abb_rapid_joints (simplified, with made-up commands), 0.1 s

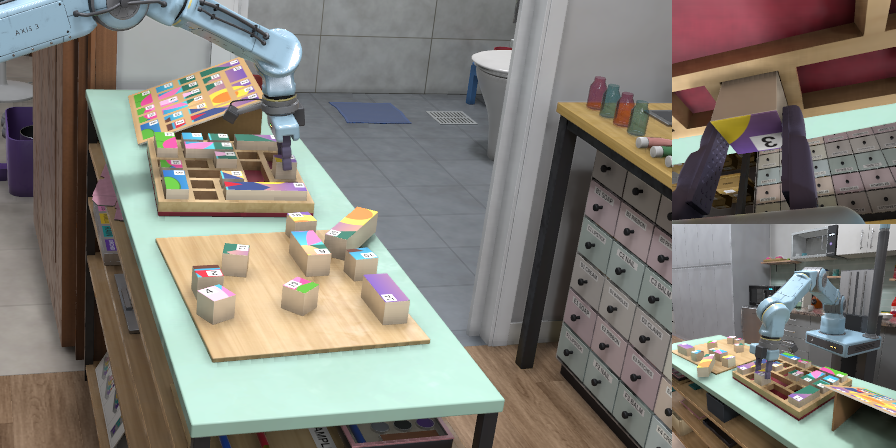R joints -29 66 -2 50 -18 66 -1, 700 329 61, 13 3 -99, -19 98 0, 38. Torso joints 484. Base. Camera 678 -1659 763, 6 92 -39, 99 -3 10
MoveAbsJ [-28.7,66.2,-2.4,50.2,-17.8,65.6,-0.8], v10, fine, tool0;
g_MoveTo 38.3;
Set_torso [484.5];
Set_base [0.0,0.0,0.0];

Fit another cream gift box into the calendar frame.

MoveAbsJ [-28.7,66.6,-2.4,50.4,-17.6,65.0,-0.6], v40, fine, tool0;
g_MoveTo 32.7;
Set_base [0.0,0.1,0.0];
